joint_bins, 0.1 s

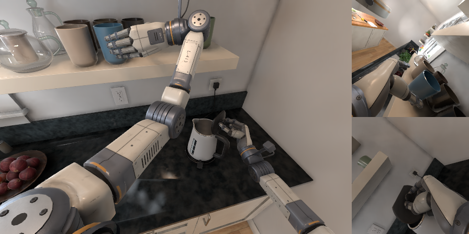R joints 48 13 -68 56 -140 -19 -79, 597 96 289, 16 98 8, 99 -16 3, 8, tips 14 30 124, 15 62 125, 7 44 66, -10 42 59, -22 41 53. L joints 77 3 3 58 -101 -114 128, 455 426 604, 17 96 -23, 99 -17 1, 96, tips 15 12 123, 21 -106 124, 4 -106 125, -13 -107 122, -28 -104 102. Torso joints 822. Camera 113 44 707, 65 39 -66, 51 -86 0

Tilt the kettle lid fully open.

128 128 128 128 128 128 128 32 128 126 128 128 130 128 128 128 128 128 128 128 128 128 128 128 128 128 128 128 128 128 255 128 128 128 128 128 128 128 128 128 128 128 128 128 128 128 128
